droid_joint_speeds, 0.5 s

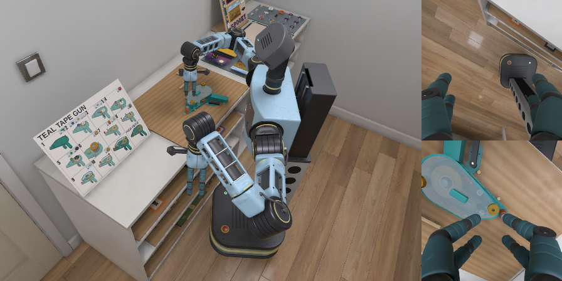R joints 77 74 -69 127 -88 99 138, 380 -271 128, 0 0 -100, -8 100 0, 30, tips 18 -23 131, 19 23 131, -19 23 131, -19 -24 131. L joints 168 85 -131 127 -61 116 -44, 302 330 274, 0 0 -100, 0 -100 0, 112, tips 19 66 131, 19 -66 131, -19 -66 131, -19 66 131. Torso joints 623. Base. Camera 278 882 1064, -1 -66 -75, -100 -5 6

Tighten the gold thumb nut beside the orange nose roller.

[0.06, 0.23, 0.15, 0.22, 0.23, 0.09, -0.44, 0.73, 0.000, 0.000, 0.000, 0.000, 0.000, 0.000, 0.000, 0.000, 0.000, 0.000, 0.000, 0.000, 0.00, 0.00, 0.00, 0.00, 0.00, 0.00, 0.00, 0.00, 0.000, 0.000, 0.000, 0.000, 0.000, 0.000, 0.000, 0.000, 0.000, 0.000, 0.000, 0.000, 0.000, 0.000, 0.000, 0.000]
